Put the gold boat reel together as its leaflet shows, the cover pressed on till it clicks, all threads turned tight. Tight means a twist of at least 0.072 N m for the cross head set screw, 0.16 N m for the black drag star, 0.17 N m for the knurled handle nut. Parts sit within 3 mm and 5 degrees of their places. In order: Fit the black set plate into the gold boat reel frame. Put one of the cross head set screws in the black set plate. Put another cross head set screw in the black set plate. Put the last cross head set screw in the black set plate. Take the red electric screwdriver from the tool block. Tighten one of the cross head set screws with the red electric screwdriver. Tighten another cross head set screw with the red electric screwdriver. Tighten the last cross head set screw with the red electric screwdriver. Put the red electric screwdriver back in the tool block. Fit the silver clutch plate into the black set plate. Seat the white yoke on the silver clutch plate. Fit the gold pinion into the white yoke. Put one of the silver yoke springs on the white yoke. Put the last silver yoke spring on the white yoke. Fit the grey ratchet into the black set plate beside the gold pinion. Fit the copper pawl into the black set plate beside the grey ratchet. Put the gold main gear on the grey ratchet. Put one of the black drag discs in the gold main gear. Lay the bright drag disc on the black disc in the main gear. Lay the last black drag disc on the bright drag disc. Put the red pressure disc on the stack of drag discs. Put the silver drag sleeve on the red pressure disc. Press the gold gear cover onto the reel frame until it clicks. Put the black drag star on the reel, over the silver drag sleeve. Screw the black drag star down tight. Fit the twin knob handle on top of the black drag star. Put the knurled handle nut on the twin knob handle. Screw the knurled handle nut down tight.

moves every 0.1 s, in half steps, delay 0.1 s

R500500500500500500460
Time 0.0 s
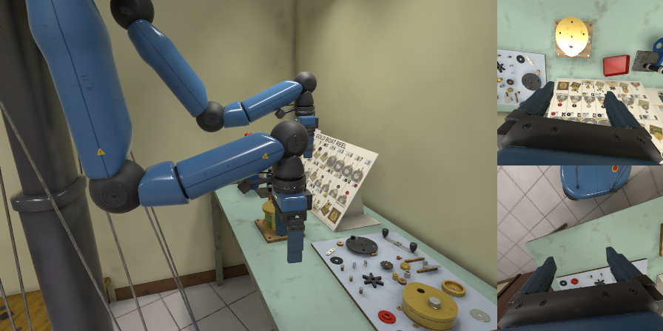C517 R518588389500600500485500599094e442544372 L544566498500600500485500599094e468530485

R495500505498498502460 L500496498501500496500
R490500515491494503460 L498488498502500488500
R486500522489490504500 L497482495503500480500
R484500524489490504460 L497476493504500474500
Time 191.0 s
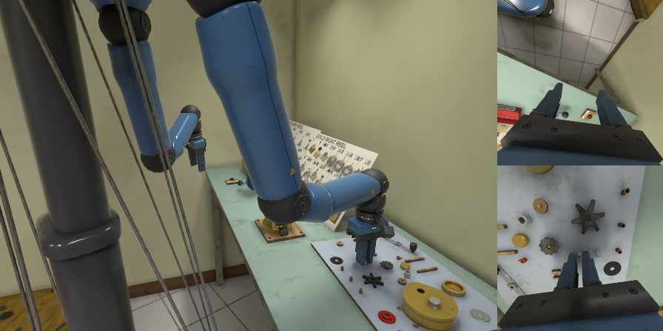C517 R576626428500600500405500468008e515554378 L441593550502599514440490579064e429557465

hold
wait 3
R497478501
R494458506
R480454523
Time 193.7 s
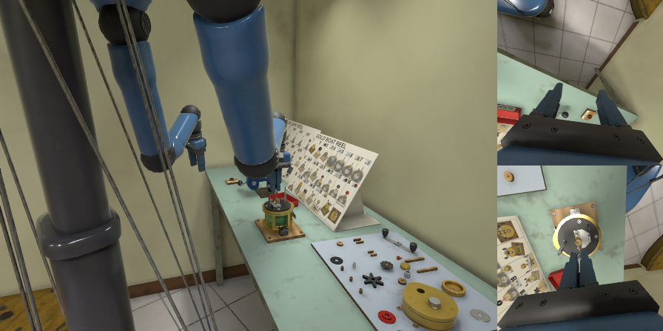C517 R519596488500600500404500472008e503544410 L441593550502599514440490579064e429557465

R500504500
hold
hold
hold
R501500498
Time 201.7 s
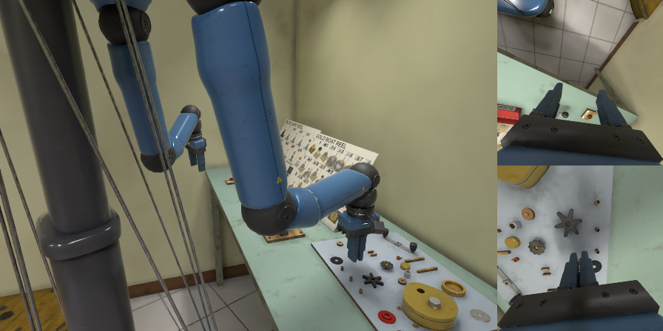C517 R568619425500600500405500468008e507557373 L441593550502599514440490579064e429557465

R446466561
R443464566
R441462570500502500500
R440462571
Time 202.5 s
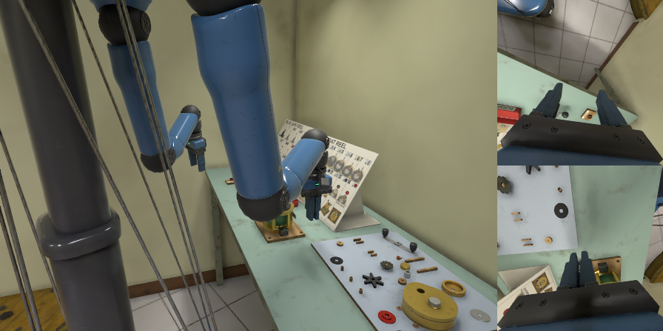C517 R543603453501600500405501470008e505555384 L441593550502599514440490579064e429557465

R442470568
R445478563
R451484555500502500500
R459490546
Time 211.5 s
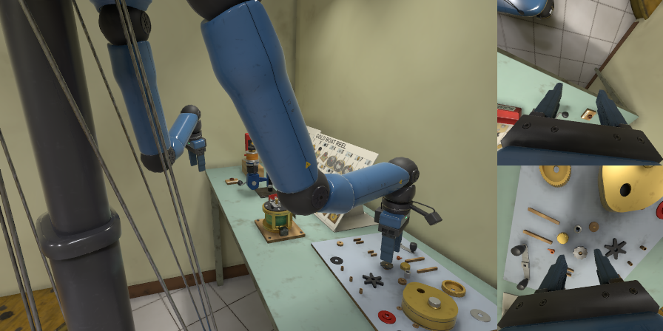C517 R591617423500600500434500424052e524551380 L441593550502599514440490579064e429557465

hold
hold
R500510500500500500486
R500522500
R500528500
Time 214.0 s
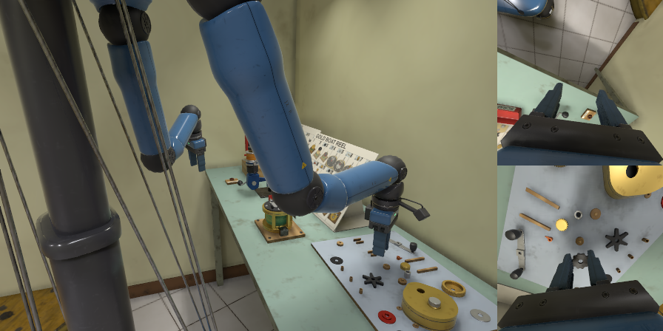C517 R583615430501600500441500419029e520552381 L441593550502599514440490579064e429557465

R433464567501478503500
R430464568499478502500
R432462569500478500500
R432462569502478501500
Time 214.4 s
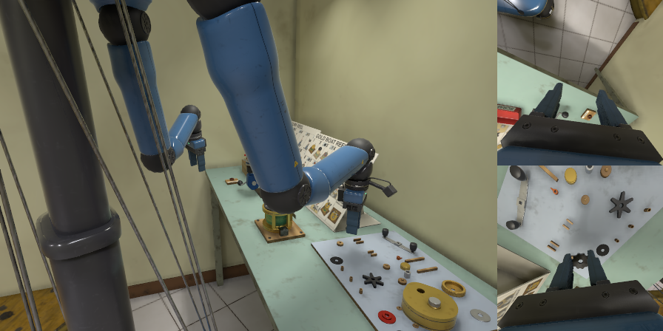C517 R568607446501600500456500410029e515553386 L441593550502599514440490579064e429557465

R430462568502480501500
R430462568499480502500
R431460571499478502500
R431460571502478501500
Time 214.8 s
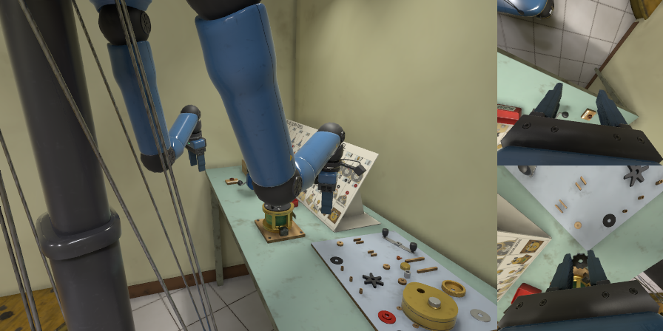C517 R555599459500600500469500405029e513551391 L441593550502599514440490579064e429557465

R432462569502478501500
R434464565500478500500
R439466561500480500500
R445472554500484500500
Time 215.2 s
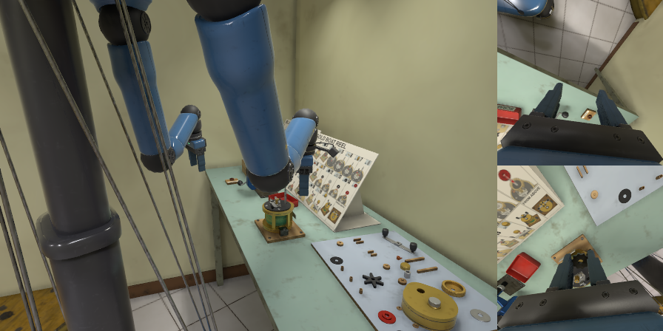C517 R539591474501600500486500401029e510548400 L441593550502599514440490579064e429557465

R454480543499486502500
R464488534501488503500
R477502524502492501500
R488514512
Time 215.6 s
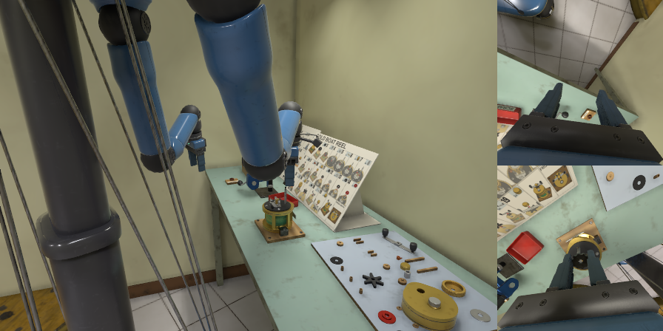C517 R529588484500600500497500400029e507544409 L441593550502599514440490579064e429557465

R495510504
R499502502
hold
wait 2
R500500500500498500500
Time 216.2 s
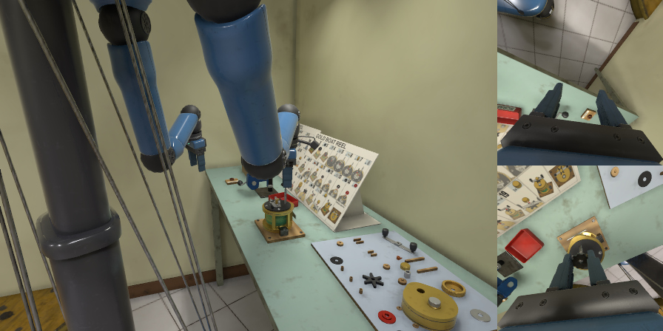C517 R529590485500600500497500400029e507544409 L441593550502599514440490579064e429557465

R500504500
R500506500500498500500
R498508499
R498510499
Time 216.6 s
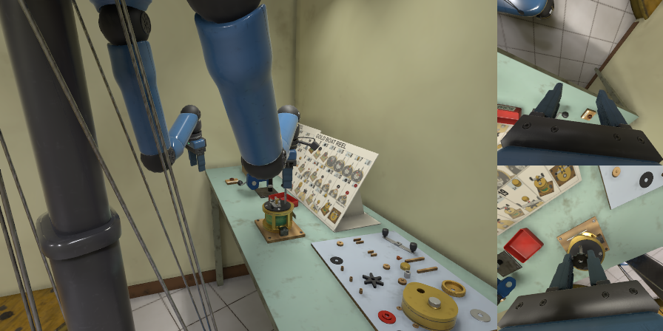C517 R529591485500600500498500400029e507544409 L441593550502599514440490579064e429557465

R500510500
R501510498
R501510498
R500510500
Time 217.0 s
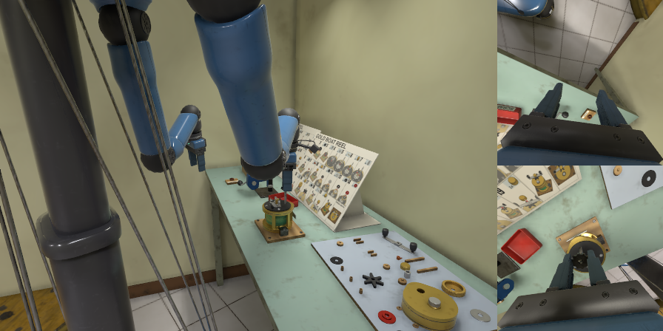C517 R529593485500600500498500400029e507544408 L441593550502599514440490579064e429557465

R500508500
R500508500
R500510500
R500512500
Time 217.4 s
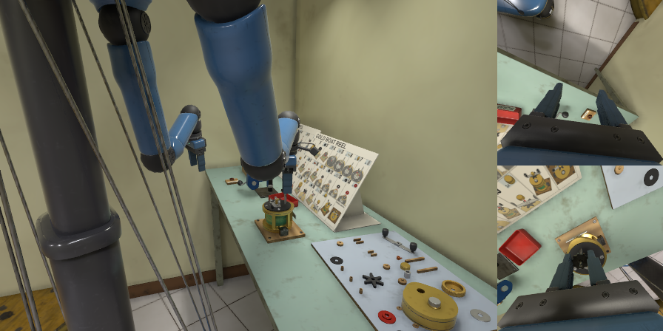C517 R529595485500600500498500400029e507544408 L441593550502599514440490579064e429557465

R500496500
hold
R500494500
hold
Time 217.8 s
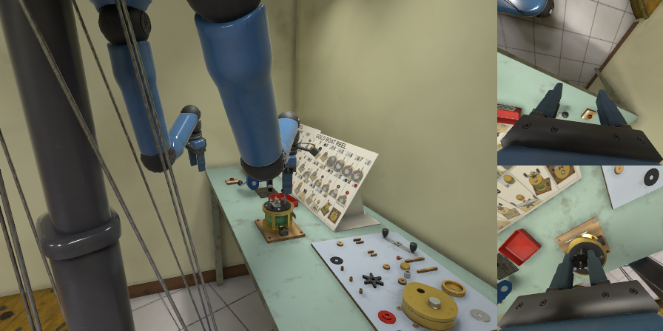C517 R529595485500600500498500400029e507544408 L441593550502599514440490579064e429557465

hold
hold
hold
R499502502
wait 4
R498500499
hold
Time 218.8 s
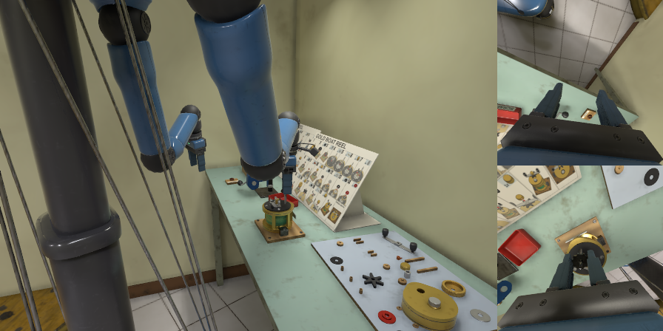C517 R529595485500600500498500400029e507544408 L441593550502599514440490579064e429557465

R501500498
hold
R502500501
hold
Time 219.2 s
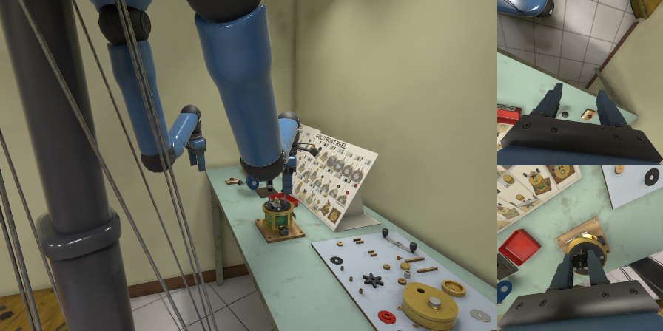C517 R529595485500600500498500400029e507544408 L441593550502599514440490579064e429557465

R501498503
hold
R498498503
hold
R497498501
R498498499
hold
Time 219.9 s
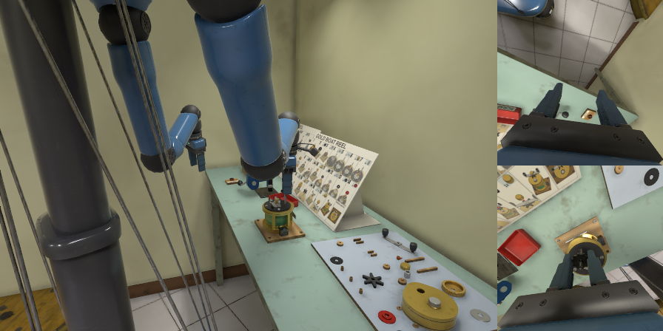C517 R529595485500600500498500400029e507544408 L442593550502599514440490579064e429557465

R501500498
R501502498
R500506500
R500510500
R500510500
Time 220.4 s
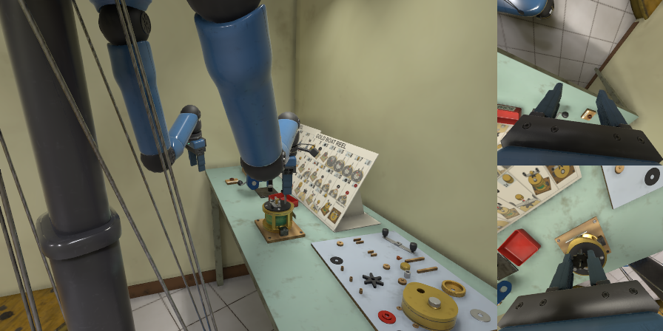C517 R529596485500600500498500400029e507544408 L441593550502599514440490579064e429557465

R500508500
R500508500
R500510500
R500510500
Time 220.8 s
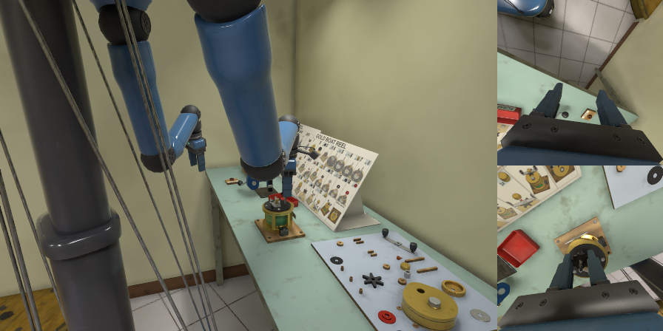C517 R529598485500600500498500400029e507544408 L441593550502599514440490579064e429557465

R500510500
R500510500
R500510500
R500510500
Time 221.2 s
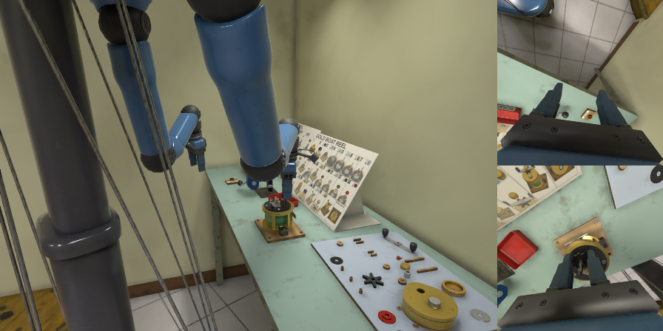C517 R529601485500600500498500400029e507544408 L441593550502599514440490579064e429557465

R500510500
R500508500
R500508500
R500510500
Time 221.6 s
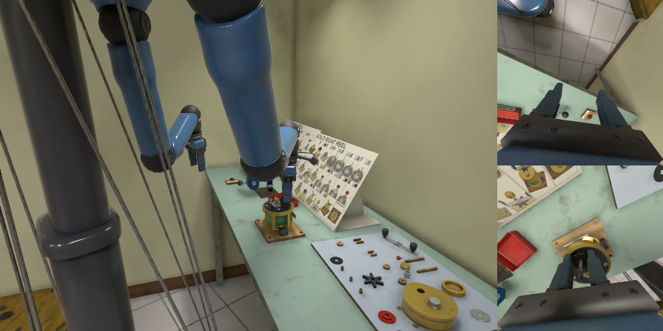C517 R529603485500600500498500400029e507544408 L441593550502599514440490579064e429557465

R500510500
R500510500
R500508500
R500508500
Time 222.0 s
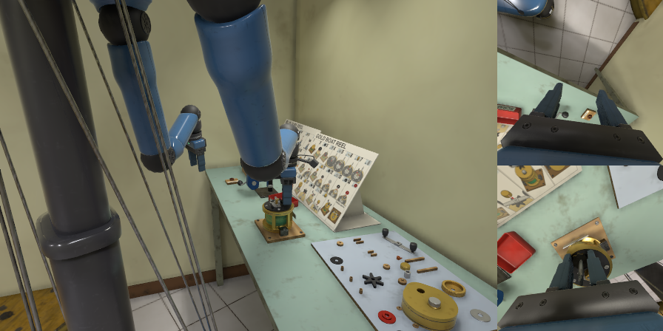C517 R529605485500600500498500400029e507544408 L441593550502599514440490579064e429557465

R500508500
hold
hold
hold
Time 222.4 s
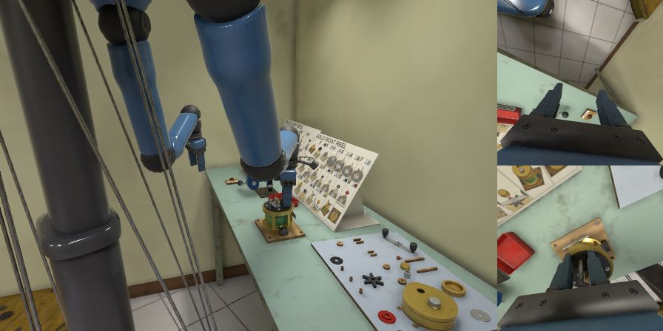C517 R529607485500600500498500400029e507544408 L441593550502599514440490579064e429557465

R500502500500500500510
R500502500500500500506
hold
hold
R500490500
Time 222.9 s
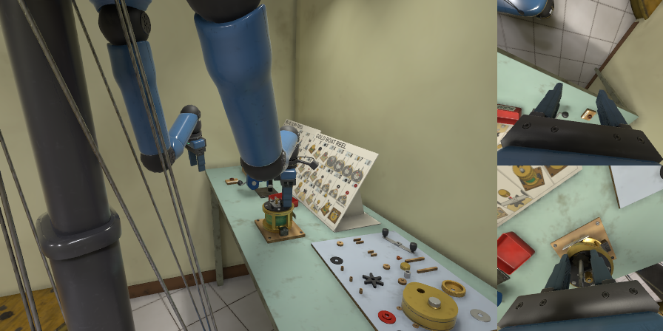C517 R529607485500600500498500400039e507544408 L441593550502599514440490579064e429557465

R500470500
R500448500
R498436499
R501434498
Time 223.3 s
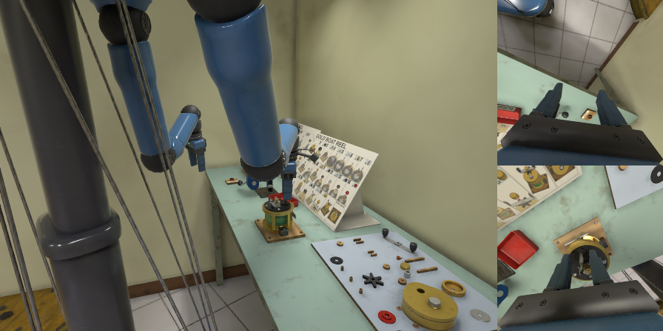C517 R529598485500600500498500400035e507544408 L441593550502599514440490579064e429557465

R505442496
R516460489500502500496
R531484479500506500500
R547504467500508500500
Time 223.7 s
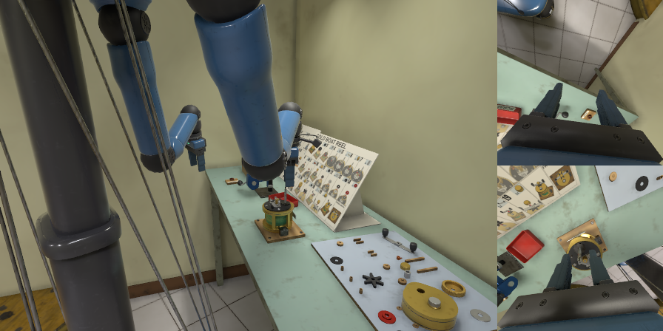C517 R531588483500600501497501400035e508544408 L441593550502599514440490579064e429557465

R559514458500510500500
R568522452500512500500
R576530445498512499500
R580532443498512499500
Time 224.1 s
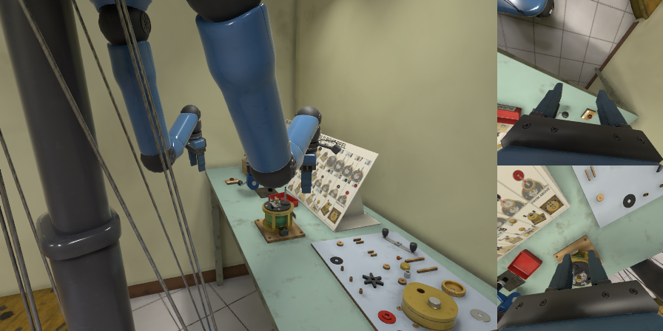C517 R545592473500600500489500401031e512546403 L441593550502599514440490579064e429557465

R582532444500514500500
R580534443500514500500
R580534443500514500500
R582534444501514498500
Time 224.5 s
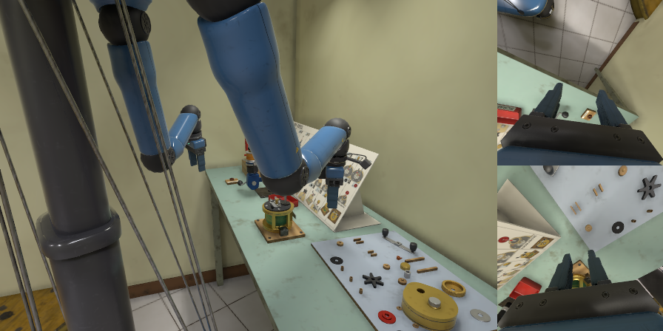C517 R564599460499600500478500402031e517548396 L441593550502599514440490579064e429557465

R582534444499512497500
R580534443498512499500
R580532443500514500500
R579530444501514498500
